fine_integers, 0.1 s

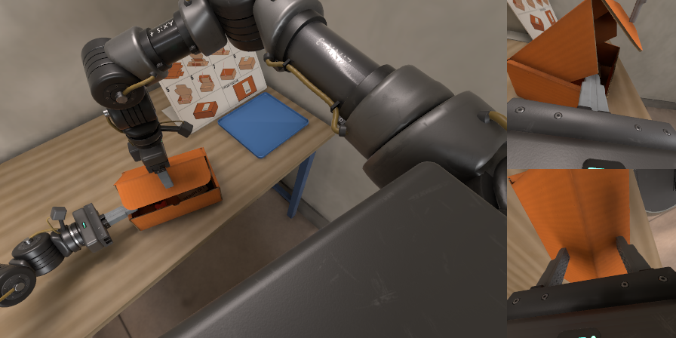R 531 -35 174, -1 0 -100, -99 14 1, 74. L 531 84 89, 12 -98 -14, -99 -12 -1, 0. Base. Camera 108 -38 688, 49 -30 -82, -53 -85 0
53095,-3471,17409,20599,-23670,-139,7426,53099,8442,8948,14076,-12544,12306,0,0,0,0

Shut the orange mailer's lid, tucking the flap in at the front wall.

53847,-3612,15937,20621,-23668,-48,6165,53031,8550,8162,14222,-12551,12124,0,19,0,0
